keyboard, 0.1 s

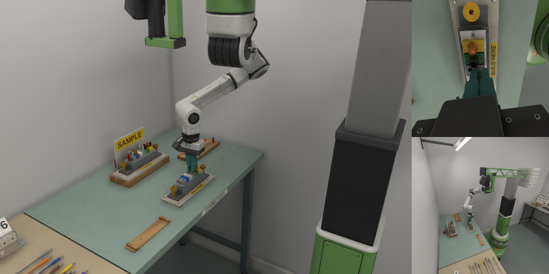R -62 714 1231, 0 100 0, 90 0 -43, 6. Base. Camera 1614, 0 43 90, 100 1 0

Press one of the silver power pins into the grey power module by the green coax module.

> f2 x6
